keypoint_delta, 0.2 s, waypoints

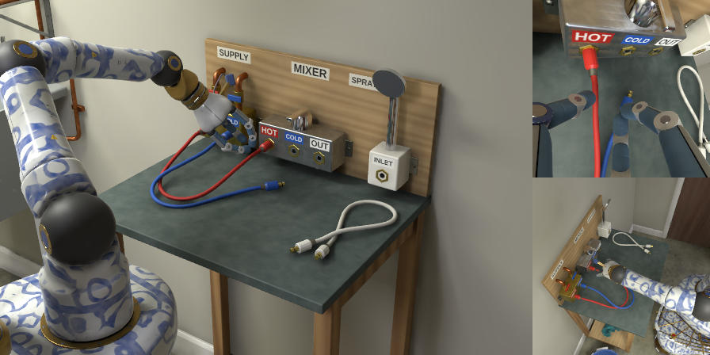R -46 661 1451, 66 74 13, 30 -11 -95, 23, tips 0 -41 146, 7 4 147, -8 3 147. Base. Camera 763, 0 46 89, 100 1 0

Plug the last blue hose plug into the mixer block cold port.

R519521488505503475493504481t500500500i500500500m500500500 B500500500
